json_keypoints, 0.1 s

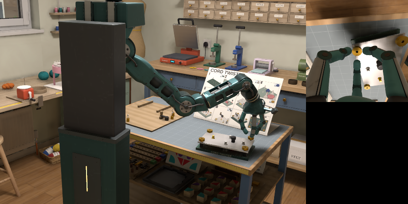R 403 -480 78, 0 -1 -100, -69 72 -1, 30, tips 0 -23 152, 20 12 153, -20 12 152. Base. Camera -1104 -643 651, 88 37 -29, 40 -92 2
{"arm": {"points": [402.5, -479.4, 198.5, 420.0, -498.4, 78.6, 385.2, -462.1, 78.4], "thumb": [0.0, -23.2, 152.3], "index": [20.4, 11.8, 152.6], "middle": [-20.4, 11.8, 152.4]}, "base": [0.0, 0.0, 0.000]}

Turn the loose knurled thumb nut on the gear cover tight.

{"arm": {"points": [402.7, -479.7, 200.4, 420.5, -499.1, 80.5, 384.7, -461.7, 80.3], "thumb": [0.0, -23.6, 152.5], "index": [20.8, 12.3, 152.5], "middle": [-21.4, 11.8, 152.4]}}
